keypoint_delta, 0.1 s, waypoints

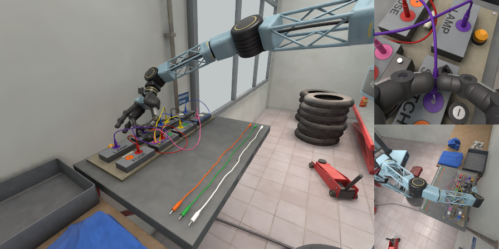R -220 310 710, -20 67 -72, -96 0 27, 1, tips 0 -15 158, 30 95 176, 0 10 161, -30 95 176. Base. Camera 378, -2 39 92, 100 5 0

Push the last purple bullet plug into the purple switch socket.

R501508501495501502504501500t500511493i500501499m500481488r500500500 B500500500
